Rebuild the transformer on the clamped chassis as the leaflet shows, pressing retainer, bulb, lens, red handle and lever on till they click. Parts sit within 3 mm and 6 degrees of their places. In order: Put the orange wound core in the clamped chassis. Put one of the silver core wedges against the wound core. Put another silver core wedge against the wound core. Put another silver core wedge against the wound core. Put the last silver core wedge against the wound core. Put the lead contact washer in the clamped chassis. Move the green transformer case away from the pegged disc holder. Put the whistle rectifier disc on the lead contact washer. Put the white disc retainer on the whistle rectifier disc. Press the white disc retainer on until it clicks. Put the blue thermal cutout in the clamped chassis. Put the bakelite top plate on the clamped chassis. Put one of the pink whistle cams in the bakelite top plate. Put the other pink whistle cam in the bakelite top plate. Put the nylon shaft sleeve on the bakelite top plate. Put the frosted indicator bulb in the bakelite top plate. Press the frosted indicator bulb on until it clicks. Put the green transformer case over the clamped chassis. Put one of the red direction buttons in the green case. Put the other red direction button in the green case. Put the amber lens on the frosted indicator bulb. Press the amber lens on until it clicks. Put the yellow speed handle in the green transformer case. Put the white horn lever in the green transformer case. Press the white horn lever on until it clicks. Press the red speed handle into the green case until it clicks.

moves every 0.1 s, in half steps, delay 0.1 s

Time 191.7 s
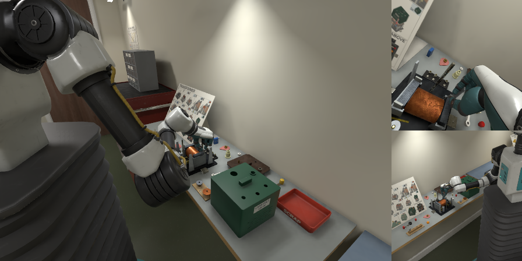C526 R505606426506599512587489548003t515534624i516559626m507545564r490542557l478541551e481565327

R471432476t500498501i500502500m500499506r500497504l501499506
R473440480m499500505r500498504
R478460486t500499500m499500505l501499504
R487478495l500500502
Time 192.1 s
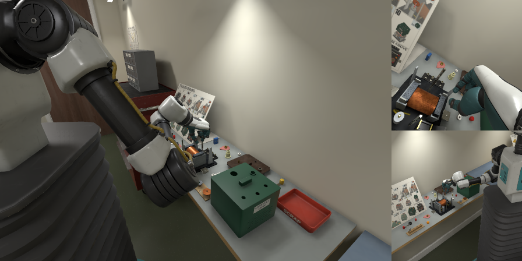C526 R500594421506599512587489548005t515532625i516561626m506544572r490539563l479539558e484562324

Rr500501501
Rr500501501
R498498501r500501501
hold
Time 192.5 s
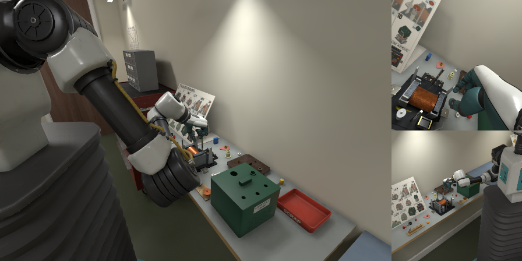C526 R499592421506599512587489548005t515532624i516562626m506544574r490540565l479539560e485561324

Rr500500501 B501501500
B506503500
B513507500
B519511500
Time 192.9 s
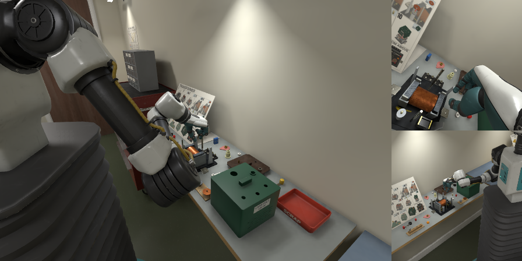C526 R499592421506599512587489548005t515532624i516562626m506544574r490540566l479539560e483562327

B525515500
B532518500
B538521499
B542524499
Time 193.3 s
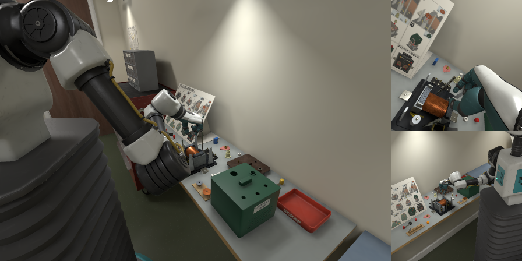C526 R493592431506599512587489548005t515532624i516562626m506544574r490540566l479539560e477562335

B546526500
B550528500
B553530500
B555531500
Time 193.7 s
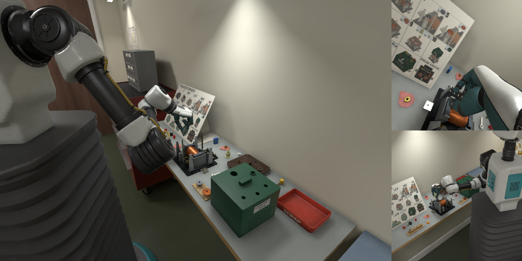C526 R482592450506599512587489547005t515532624i516562626m506544574r490540566l479539560e467562353

B555531500
B557532499
B555531499
B554531500
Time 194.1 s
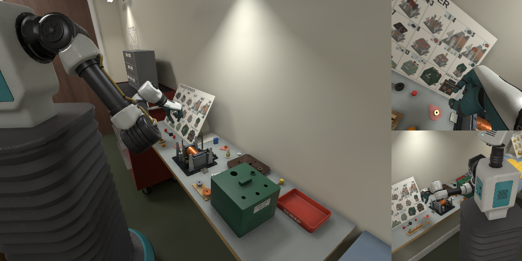C526 R467592476506599512587489547005t515532624i516562626m506544574r490540566l479539560e450561382

B551529500
B548527500
B544525499
B540523499
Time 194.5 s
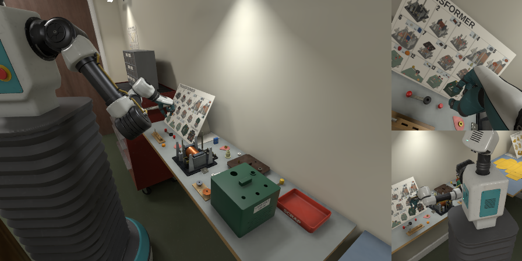C526 R456592494506599512587489547005t515532624i516562626m506544574r490540566l479539560e441561397

B536520500
B529516500
B524513500
B517510500
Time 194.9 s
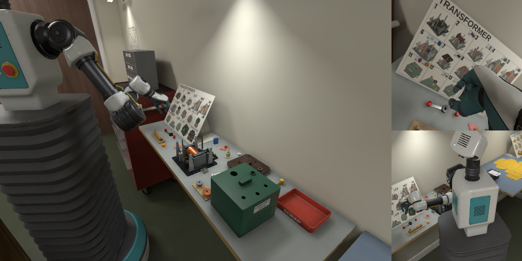C526 R447593511506599512588489547005t515532624i516562626m506544574r490540566l479539560e431561414

B510506500
hold
hold
hold
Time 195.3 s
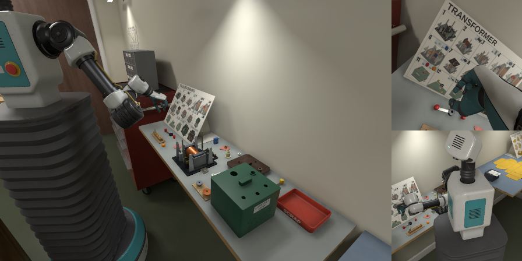C526 R444593514506599512588489547005t515532624i516562626m506544574r490540566l479539560e430561417

hold
hold
hold
hold
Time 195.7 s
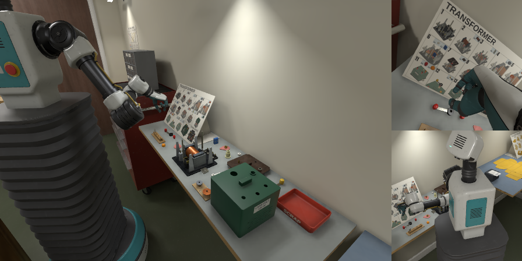C526 R445592513506599512588489547005t515532624i516562626m506544574r490540566l479539560e429561417

hold
hold
R491508494498500501500
R482522488496498501500
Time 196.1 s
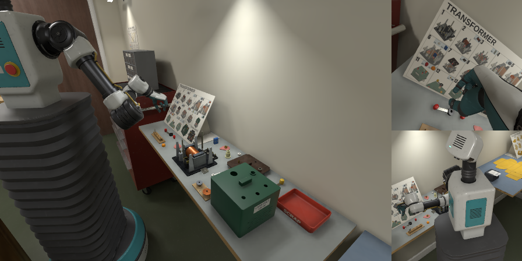C526 R445592514506599512587489547005t515532624i516562626m506544574r490540566l479539560e429562417

R469542480492496503500
R459556473491496504500
R453566465488496504500
R456564465488496504500
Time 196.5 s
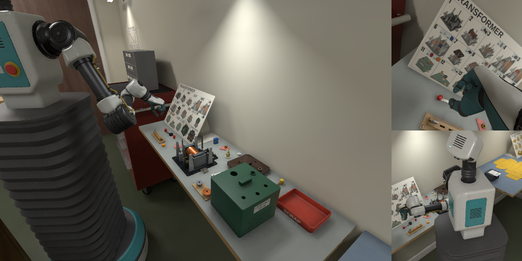C526 R438602509503600507587494550005t515532624i516562626m506544574r490540566l479539560e416568412

R464550474491496504500
R476532483
R488516494498498501500
hold
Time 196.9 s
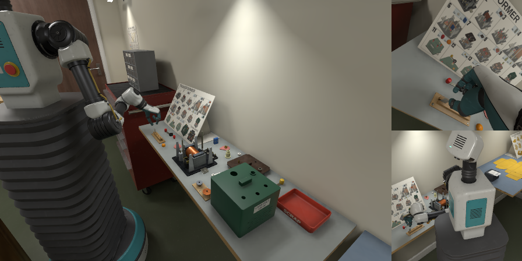C526 R432611504501600502586498552005t515532624i516562626m506544574r490540566l479539560e408570410

hold
hold
hold
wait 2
R497498502
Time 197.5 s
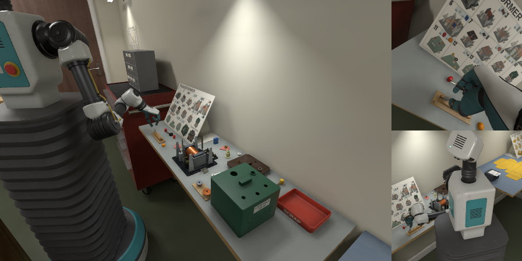C526 R432612503501600501585499552005t515532624i516562626m506544574r490540566l479539560e408570409

hold
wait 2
R498504501
R498514501497500500500
R498526501
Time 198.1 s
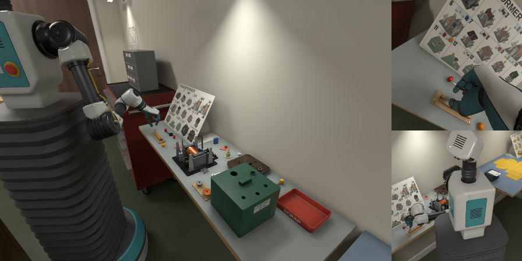C526 R432613503501600501585499552005t515532624i516562626m506544574r490540566l479539560e407570410

R497530502t500504500i500495500
R498526501
R498518501t500504500i500494500
Rt500504500i501494500
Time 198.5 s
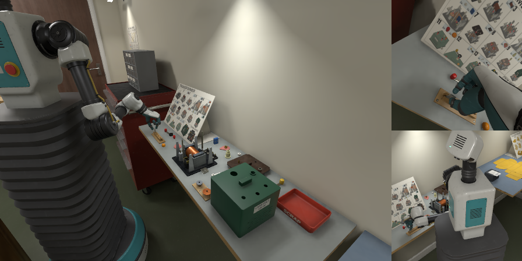C526 R432618503501600500585499552000t515536624i516557626m506544574r490540566l479539560e405571410

Rt500504500i501494499
Rt500504500
Rt500502499i500496499
Rt500506498i501493498m500500499r500500498l500500499
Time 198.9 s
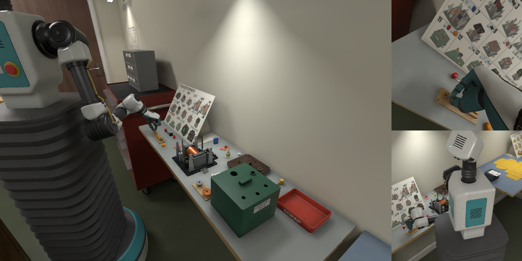C526 R432619503501600500585499552000t515538625i517553626m506544574r490540566l479539560e405571410

Rt501508497i502490497m501500497r500500497l501500497
R498492501r500500497
R498484501t500509497i501490497m500500497r500500497l501501497
R498472501m500500497r500500497
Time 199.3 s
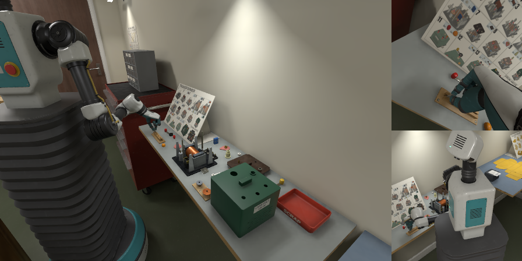C526 R432619503501600500585499552000t516539624i517552626m507544571r490540563l479539557e405571410

R497464502m500500497r500500497l500500498
R497466502t501509497m500500497r500500497l500500498
R498476501
R498488501i501492497m500500497r500501497l500501498
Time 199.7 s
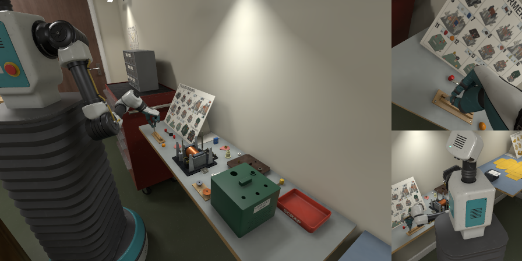C526 R432613503501600500585499552000t515538624i517551625m506544567r490540559l479540554e407570410

R498494501
Ri501493498m500500497l500501498
Rt502510497i501494498m500501498r499501499
hold
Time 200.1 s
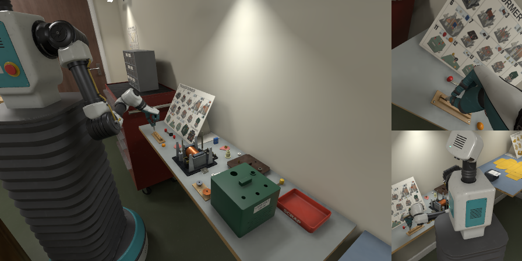C526 R432612503501600500585499552000t515537624i517550625m506544564r490541557l478541552e407570410

R498492504
R499482506500498500500r500502499
R500472510500496500500
R500470510502496499500
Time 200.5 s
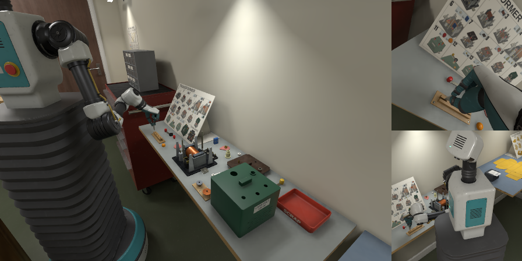C526 R432611504501600500585499552000t515537624i517550625m506545563r490542556l478541551e408570410

R499476508
R498486504499498498500
hold
hold
